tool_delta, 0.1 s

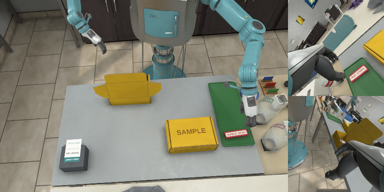R -323 1026 1004, 6 100 6, 74 0 -68, 69, tips 15 5 125, 21 89 125, 4 89 125. L 413 977 485, 11 99 0, -15 2 99, 52, tips 16 -13 125, 21 -80 125, 4 -80 126. Base. Camera 1950, -4 84 53, 100 5 0

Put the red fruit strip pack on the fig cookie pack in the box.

R500500500500500500501t500500500i500500500m500500500 L501500501500500500501t500500500i500500500m500500500 B500500500
